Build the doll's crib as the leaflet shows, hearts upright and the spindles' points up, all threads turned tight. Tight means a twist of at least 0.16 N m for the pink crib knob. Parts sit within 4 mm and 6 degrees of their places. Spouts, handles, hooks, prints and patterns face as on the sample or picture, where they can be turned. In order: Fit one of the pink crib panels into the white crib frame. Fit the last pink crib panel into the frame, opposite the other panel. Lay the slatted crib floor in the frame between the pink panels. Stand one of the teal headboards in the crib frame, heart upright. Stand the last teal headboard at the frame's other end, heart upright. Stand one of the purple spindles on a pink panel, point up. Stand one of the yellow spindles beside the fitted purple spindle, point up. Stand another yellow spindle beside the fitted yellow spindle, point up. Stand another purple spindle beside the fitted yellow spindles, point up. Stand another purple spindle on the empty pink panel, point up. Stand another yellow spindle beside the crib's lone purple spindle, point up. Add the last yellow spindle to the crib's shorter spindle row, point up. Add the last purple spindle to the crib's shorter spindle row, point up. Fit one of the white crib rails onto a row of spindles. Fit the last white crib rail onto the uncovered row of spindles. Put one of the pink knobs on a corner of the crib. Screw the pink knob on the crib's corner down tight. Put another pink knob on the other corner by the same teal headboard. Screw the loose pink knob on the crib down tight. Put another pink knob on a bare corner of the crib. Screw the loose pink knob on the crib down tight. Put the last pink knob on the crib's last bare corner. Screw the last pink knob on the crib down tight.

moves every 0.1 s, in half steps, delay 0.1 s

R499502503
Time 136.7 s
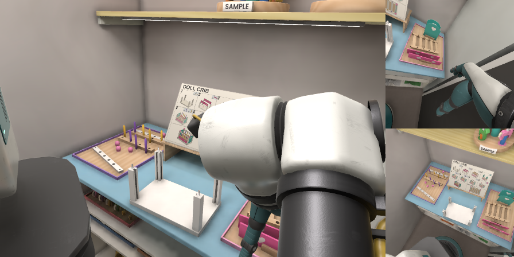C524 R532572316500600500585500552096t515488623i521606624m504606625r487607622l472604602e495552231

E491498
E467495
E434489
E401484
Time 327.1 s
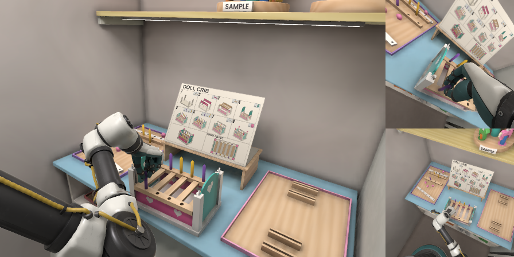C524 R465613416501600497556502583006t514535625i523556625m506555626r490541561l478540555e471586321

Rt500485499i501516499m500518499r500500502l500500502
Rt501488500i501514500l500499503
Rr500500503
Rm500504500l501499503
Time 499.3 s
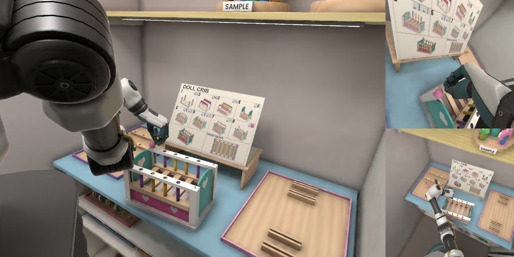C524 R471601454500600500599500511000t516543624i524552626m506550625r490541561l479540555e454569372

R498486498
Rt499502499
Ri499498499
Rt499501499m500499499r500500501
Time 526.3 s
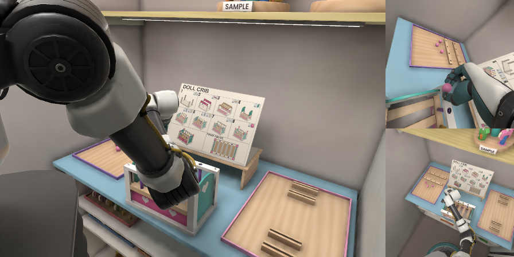C524 R468606454500600500464500593022t515525625i524563626m506562626r490540566l479539560e491576356

R500502498500506500500t502522494i498491497m500495497r500500497l500500498
R500502498500510500500t502522494i498490497m500494496l501500497
R498500498500514500500t502522493i498490497m499492496r500500497
R498500500500528500500t503524492i498488496m499490496r500500497l501501497
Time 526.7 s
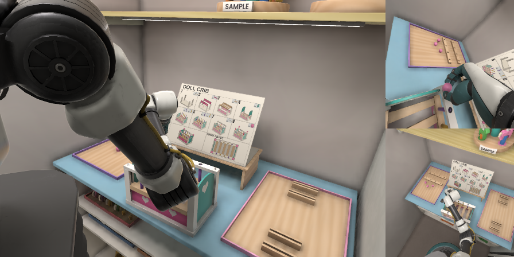C524 R468606454500600500470500595018t514529624i524562625m506562625r490540563l479539557e490577355

R498500500500548500500r500500497
R498500500500550498500t505526491i498487495m500489495l500500498
R498500500500530498500t508528489i498486495m500487494r500500497l500500498
Rt510530488m499485493l500500498
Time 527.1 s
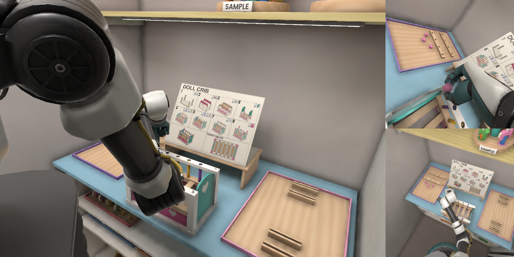C524 R467606454500600500496500600017t509530624i524560625m507563625r490540560l479540555e482579354

R500500498t512530488i497487495r500501497l500501498
Rl500501498
hold
R500500498500504500500t513529488r499501499l500501498
R498500498500518500500
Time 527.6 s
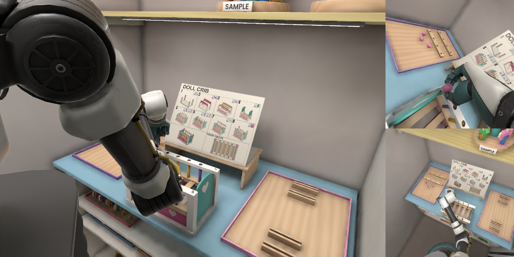C524 R468606454500600500497500600016t509530624i524560625m505563625r490541557l478541552e482579354

R498500498502532500500
R498500498502528500500t514529488i497486494m500484492r500501499
Rt516529488
hold
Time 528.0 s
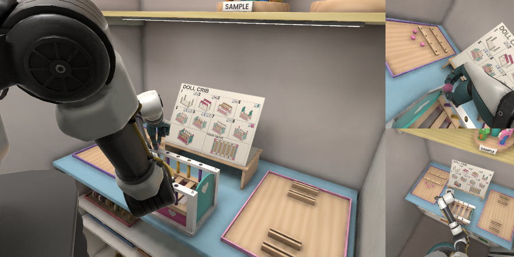C524 R468606454500600500511500599016t507531623i524560625m507564625r490542556l478542551e478580354

Rt519529488r500501499
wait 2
Rt520530488m498482492
hold
R495498497t521530487i497486494m499482491
hold
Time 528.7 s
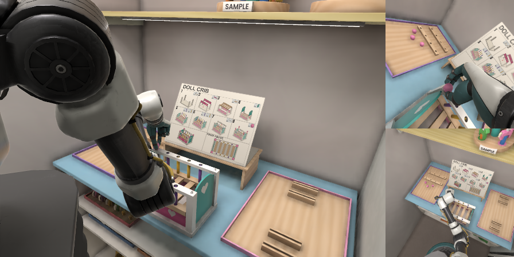C524 R468606454500600500511500599016t508531623i524560625m505564625r490543556l478542550e478580354

hold
hold
R498500498500506500500
R498498498500520500500
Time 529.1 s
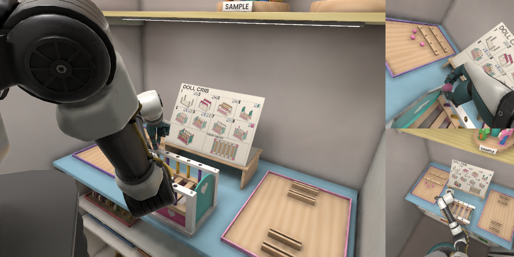C524 R468606454500600500511500599016t509531623i524560625m508564625r490543556l478542550e478580354

R498498498500532500500
R498498498500528500500
Rt521530487i496485494m497481490
hold
